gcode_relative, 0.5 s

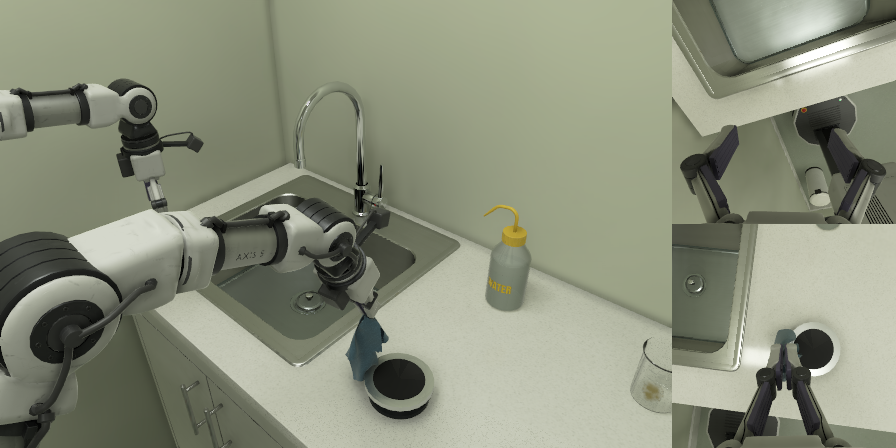R 671 -252 1074, 46 7 -89, 15 -99 0, 2. L 578 201 1107, 0 0 -100, -35 -94 0, 96. Camera 210 -680 1632, 58 61 -54, 70 -71 -5

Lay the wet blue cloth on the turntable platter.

T1 G91 G1 X10.5 Y-67.8 Z-7.8 A0.0 B0.0 C0.0 S5.4
T2 G91 G1 X-0.2 Y-0.3 Z0.2
